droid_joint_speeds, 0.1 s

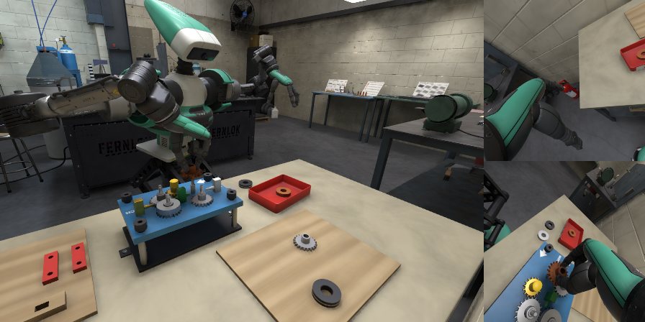R joints 125 100 -101 116 121 -82 -51, 370 -348 161, 1 0 -100, 35 94 0, 5, tips 15 33 124, 16 61 126, 7 45 63, -10 43 56, -22 42 51. L joints 91 77 -45 139 85 -97 57, 379 228 252, 1 0 -100, -100 0 -1, 96, tips 15 12 123, 21 -106 124, 4 -106 125, -13 -107 122, -28 -104 102. Torso joints 228. Base. Camera 728 -752 383, -44 82 -36, 87 49 3

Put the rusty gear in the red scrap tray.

[-0.09, -0.39, 0.00, 0.00, -0.01, 0.30, 0.27, 1.00, 0.000, 0.000, 0.000, 0.000, 0.000, 0.000, 0.000, 0.000, 0.000, 0.000, 0.000, 0.000, 0.000, 0.000, 0.000, 0.00, 0.01, 0.00, 0.00, 0.00, 0.01, -0.01, 0.00, 0.000, 0.000, 0.000, 0.000, 0.000, 0.000, 0.000, 0.000, 0.000, 0.000, 0.000, 0.000, 0.000, 0.000, 0.000, 0.000, 0.000, 0.000, 0.00]
